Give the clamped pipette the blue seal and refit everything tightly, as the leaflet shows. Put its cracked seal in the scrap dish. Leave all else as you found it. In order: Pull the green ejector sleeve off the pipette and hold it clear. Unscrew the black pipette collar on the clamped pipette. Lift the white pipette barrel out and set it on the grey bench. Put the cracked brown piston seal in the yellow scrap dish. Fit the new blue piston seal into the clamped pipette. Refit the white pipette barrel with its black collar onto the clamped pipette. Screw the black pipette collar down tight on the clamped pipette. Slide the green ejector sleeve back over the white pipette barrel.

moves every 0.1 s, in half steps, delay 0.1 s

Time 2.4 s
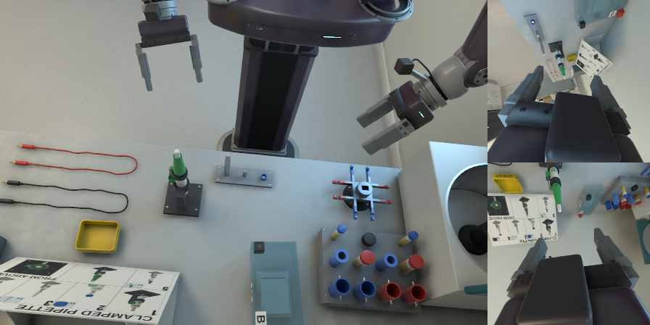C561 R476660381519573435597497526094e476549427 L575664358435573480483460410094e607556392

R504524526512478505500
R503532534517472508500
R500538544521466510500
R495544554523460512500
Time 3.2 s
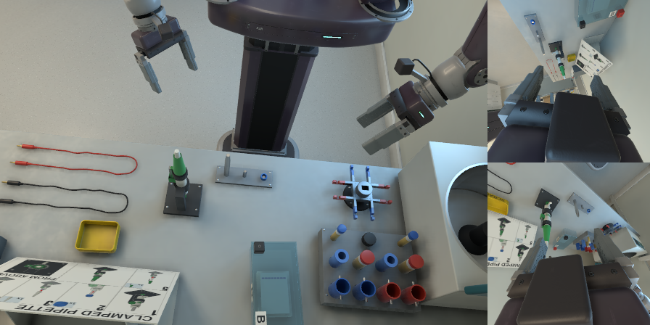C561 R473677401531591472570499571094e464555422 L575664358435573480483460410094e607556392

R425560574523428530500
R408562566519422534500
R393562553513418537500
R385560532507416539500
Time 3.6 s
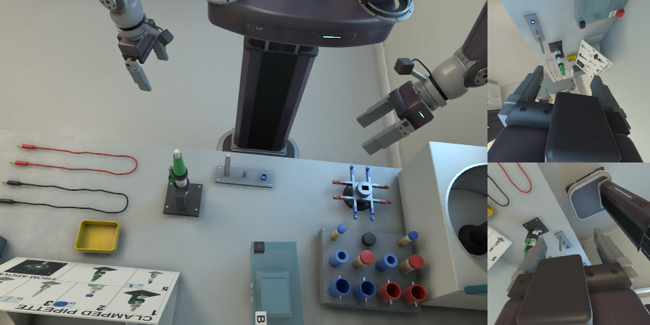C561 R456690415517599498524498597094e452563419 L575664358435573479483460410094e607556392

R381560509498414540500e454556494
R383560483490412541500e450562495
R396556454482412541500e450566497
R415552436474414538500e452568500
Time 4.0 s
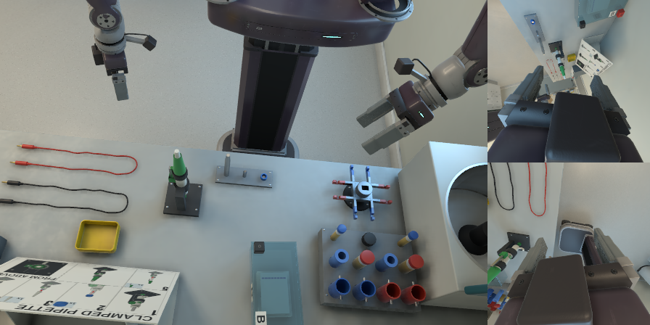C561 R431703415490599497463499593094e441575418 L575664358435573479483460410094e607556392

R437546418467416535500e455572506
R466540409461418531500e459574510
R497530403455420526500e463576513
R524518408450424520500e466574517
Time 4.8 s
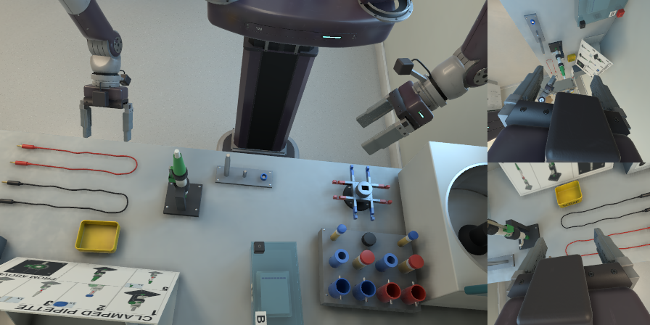C561 R431715380500569427400505504094e426605421 L575664358435573479483460410094e607556393

R592476480450450495500e488562521
R591472494454456494500
R584470504459462492500
R573470511463468491500
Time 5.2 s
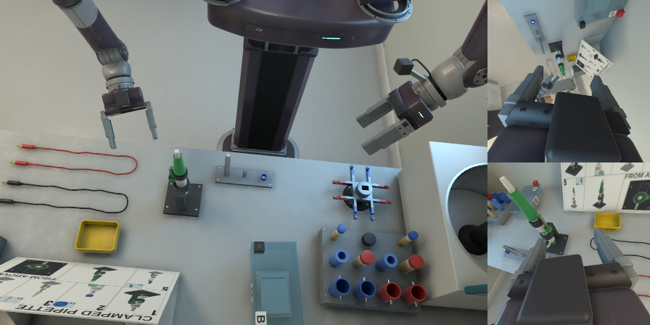C561 R449710376530542414405503468094e423617424 L575664358435573479483460410094e607556393

R563474516469472491500
R551478519477478492500
R539482516483484492500
R525488512486488495500
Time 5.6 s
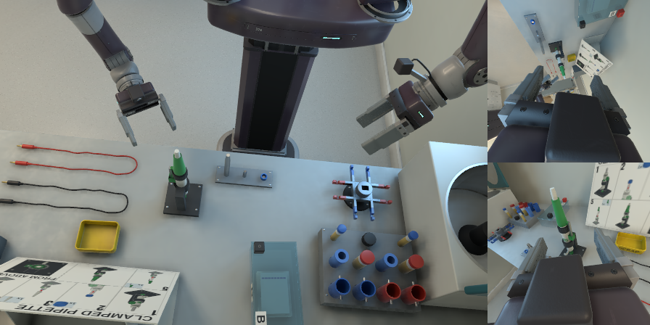C561 R461706379548522415413501451094e423625427 L575664358435573480483460410094e607556393

R513494507
R506496503
hold
hold
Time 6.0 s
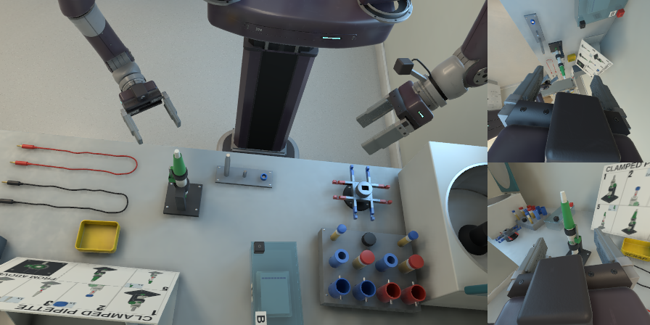C561 R463705380552517416415500447094e423627427 L575664358435573479483460410094e607556393

hold
hold
R502498502
hold
R504498502
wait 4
L501502506500502498500
L499506512502508496500
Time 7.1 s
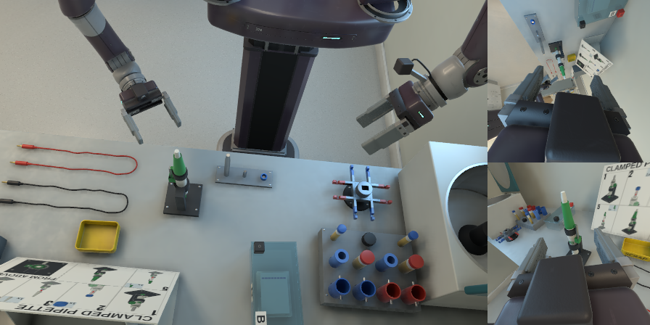C561 R464705380552517416415500448094e423627427 L575664358435573479483460410094e607556393

L498512518507514493500
L498518524507520487500
L499524528508524483500
L503528530508530479500
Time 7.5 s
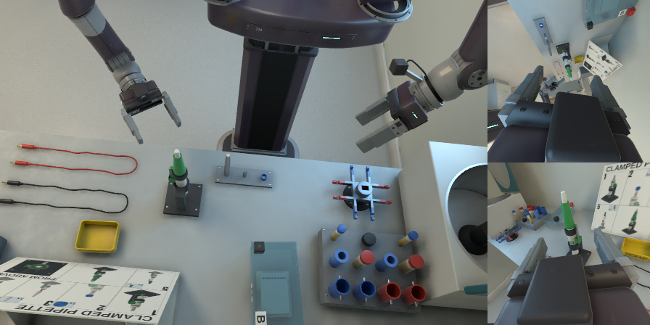C561 R464705380552517416415500448094e423627427 L574666361438578488472464411094e605557392

L509530529506534474500
L516532526505538470500
L521532516501542466500
L524532500495546461500
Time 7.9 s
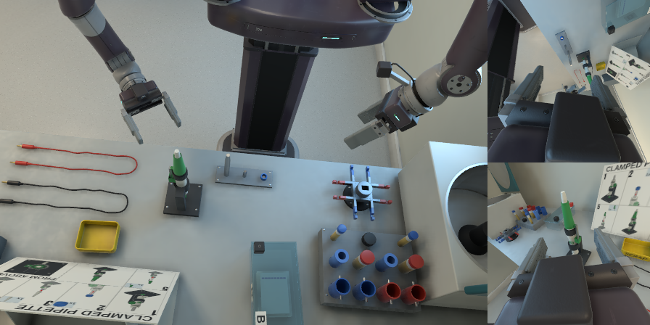C561 R464705380552517416415500448094e423627427 L576673367452588506446476419094e601557388

L524528482488548461500
L518524461479550462500
L507518442471552465500
L489510421465556469500
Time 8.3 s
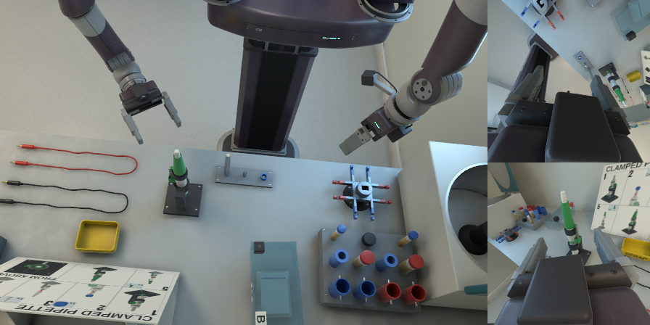C561 R464705380552517416415500448094e423627427 L580679364482598510417490445094e592559385

L463502402458558476500
L435496396455558486500
L407488395454560494500
R502496502 L380480401456562500500
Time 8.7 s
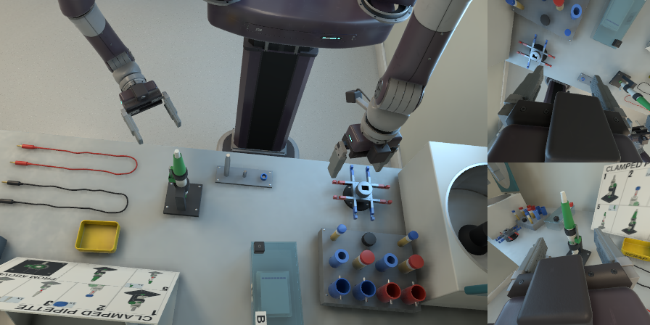C561 R464705380552517416415500448094e423627427 L573681344499599486401497486094e581561383

L359476415459564506500
L341472435463566513500
L331472461468568515500e446518497
L326474488476568516500e448520501
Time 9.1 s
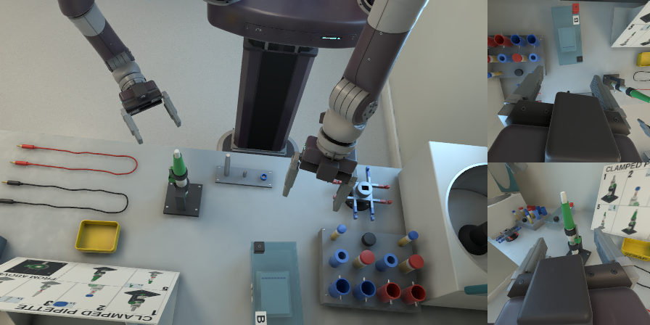C561 R464704380552517416415500448094e423627427 L544677326484591461406497533094e569566383

L332480519485566515500e449522505
L341484544489566513500e451524510
L358488559493566509500e451524510
L379496571498562504500e455524510
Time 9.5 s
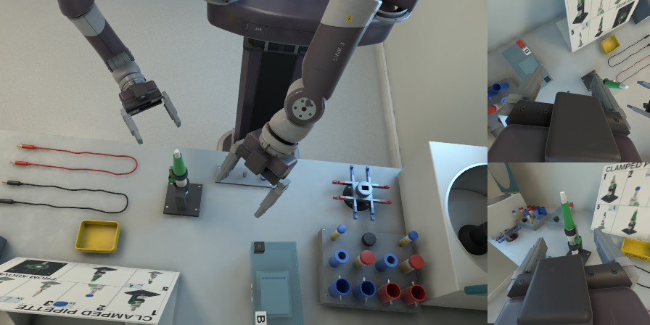C561 R463704380552517416415500448094e423627427 L508673327457583465432496574094e558571384

L399500577500558500500e457522514
L421506577500552496500e460522516
L437510575501548492500e465520515
L454512568501542490500e469518513
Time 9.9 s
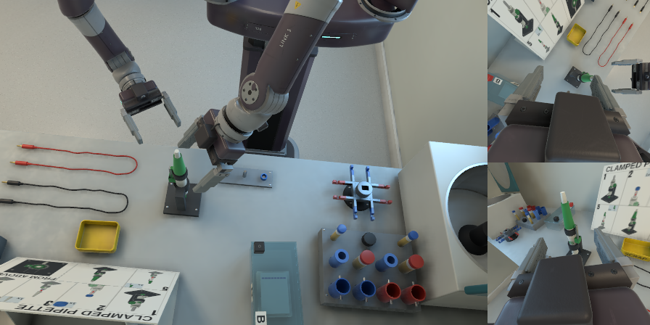C561 R463705380552517416415500448094e423627427 L485674343446583485469497595094e549575387

L467510557499536488500e473516512
L478512548499530488500e475516514
L484510539497524490500e479514512
L491508529497520490500e483510511
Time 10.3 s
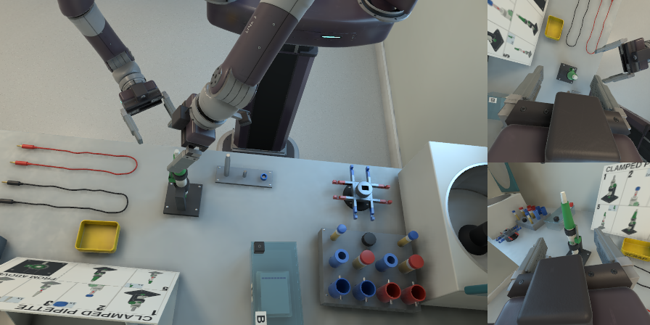C561 R464704380552517416415500448094e423627427 L477677355452588499495498600094e542579390

L496504522499514492500e486510505
L499504516499510494500e490508503
Le494506501
hold
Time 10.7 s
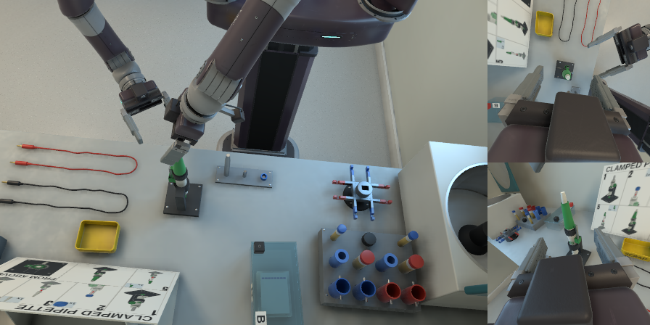C561 R464704380552517416415500448094e423627427 L475679359458591503507500600094e540580391

hold
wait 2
L506496505
hold
hold
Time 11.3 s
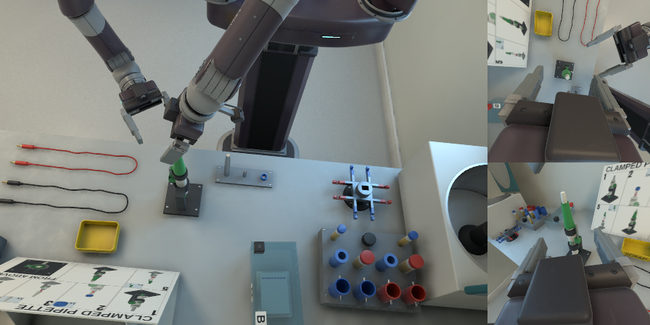C561 R464704380552517416415500448094e423627427 L475678360458591503507500600094e540580391

hold
L504508502500502500466
L506520503
L506542503
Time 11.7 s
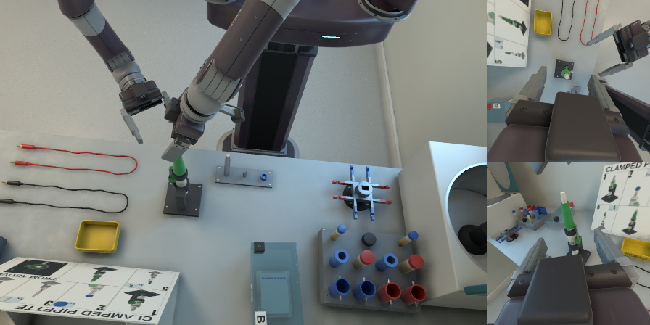C561 R464704380552517416415500448094e423627427 L475680360458591504508500600067e540580391

L508560503500500502477
L508580503
L508588503
L504588502
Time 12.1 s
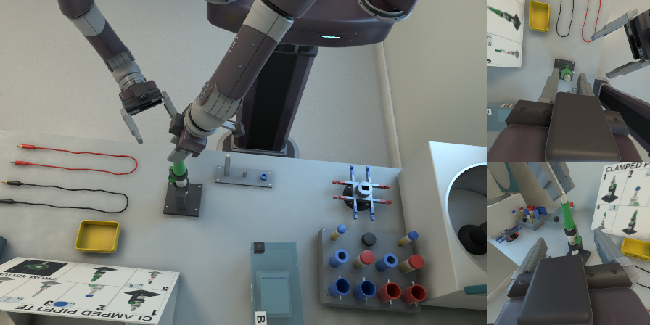C561 R464704380552517416415500448094e423627427 L476694360458591504508500600037e537589389

L504580502
L504564502
L502544502
L502528502
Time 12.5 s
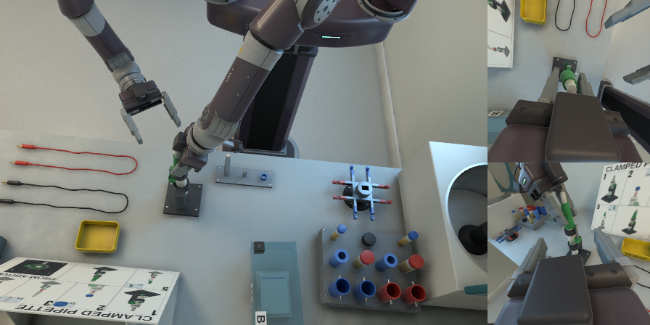C561 R463704380552518416415500448094e423627427 L477709360458591504508500600037e535602387

L502518502
L502508500
hold
hold
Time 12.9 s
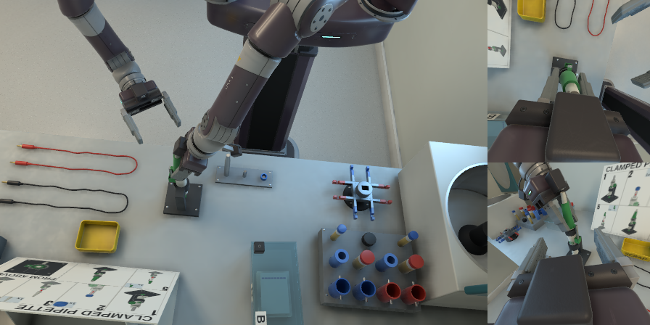C561 R464704380552517416415500448094e423627427 L476714360458590504508500600037e534607386

L502500502500500500463
hold
L504498502
hold
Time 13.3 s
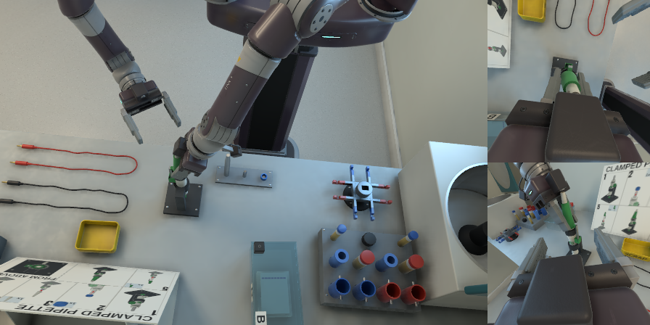C561 R464704380552517416415500448094e423627427 L476714360458590504508500600031e534607386

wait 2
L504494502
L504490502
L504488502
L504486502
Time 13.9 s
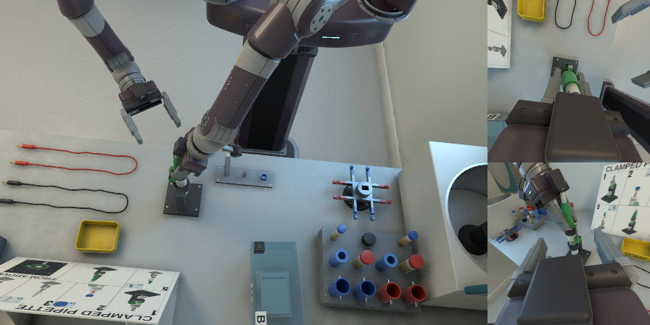C561 R463705380552517416415500448094e423627427 L476714360458591504508500600031e535607386

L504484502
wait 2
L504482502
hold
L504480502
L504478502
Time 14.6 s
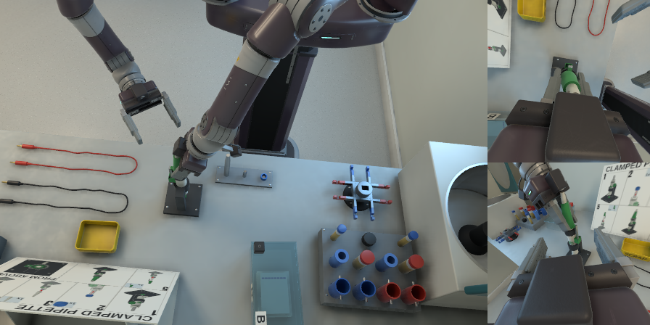C561 R463705380552517416415500448094e423627428 L476714360458591504508500600031e534606386

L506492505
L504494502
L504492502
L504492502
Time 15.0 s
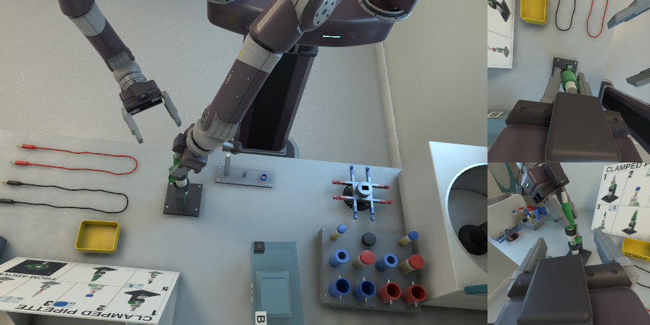C561 R464704380552517416415500448094e423627427 L476710360457590503508500600030e535604386

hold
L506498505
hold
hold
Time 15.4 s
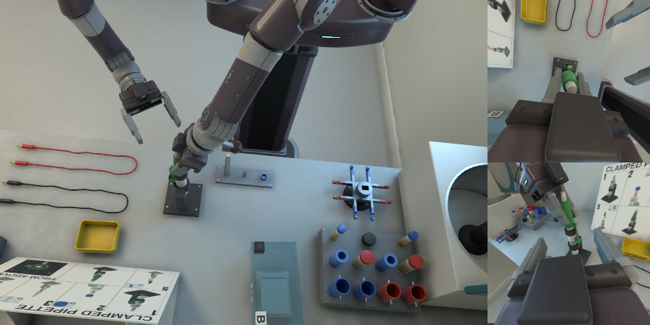C561 R464704380552517416415500448094e423627427 L476709360457590504508500600029e535603386

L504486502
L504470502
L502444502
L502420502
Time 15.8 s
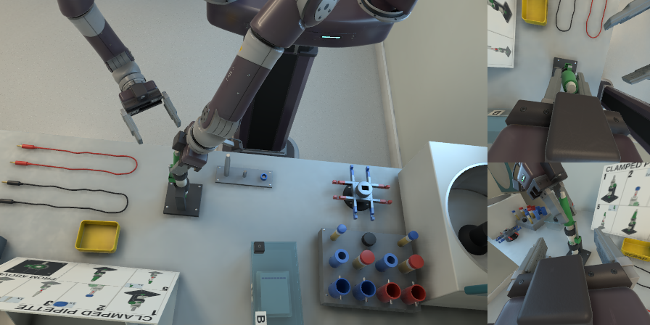C561 R463705380552517416415500448094e423627427 L476707360457590504508500600029e535601387

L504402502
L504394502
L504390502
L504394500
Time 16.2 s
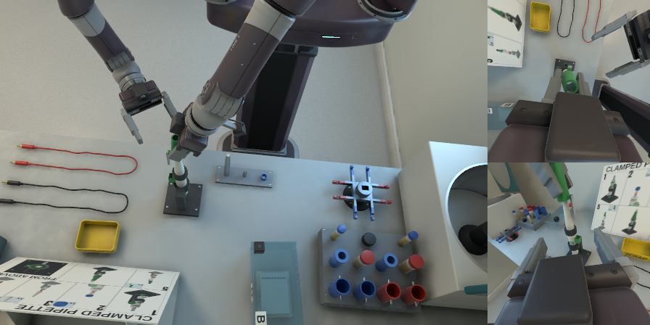C561 R464704380552517416415500448094e423627427 L477688360457590503508500600029e538585389

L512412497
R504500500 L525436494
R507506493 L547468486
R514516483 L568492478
